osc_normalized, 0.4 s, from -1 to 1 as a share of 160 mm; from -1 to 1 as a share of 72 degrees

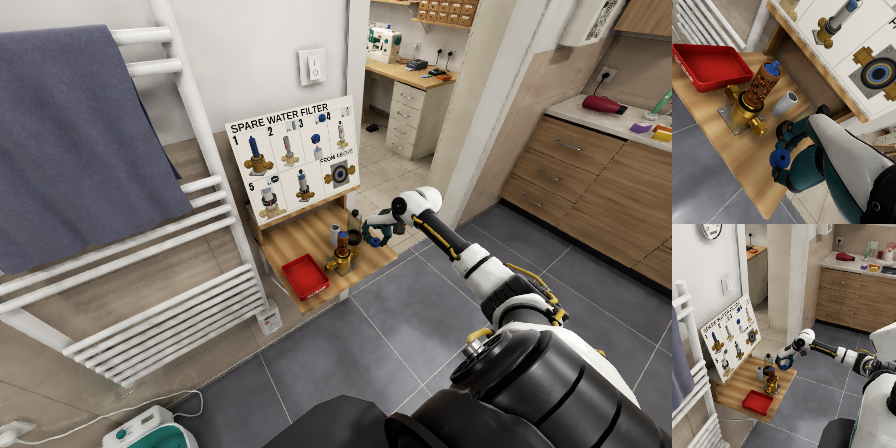R 464 -483 66, -1 1 -100, 92 38 0, 24, tips 13 26 124, 24 64 125, 6 65 125, -10 42 56, -22 42 51. Base. Head -35 43. Camera 69 -53 684, 59 -41 -69, -57 -82 1

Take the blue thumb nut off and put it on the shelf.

[0.001, -0.008, -0.138, -0.006, -0.003, -0.076, 0.81, 0.000, 0.000, 0.000, 0.000, 0.000, 0.000, 0.001, 0.001, 0.006, 0.003, 0.010, -0.010, 0.000, 0.000, 0.000, 0.000, 0.000, 0.000, 0.000, 0.000]
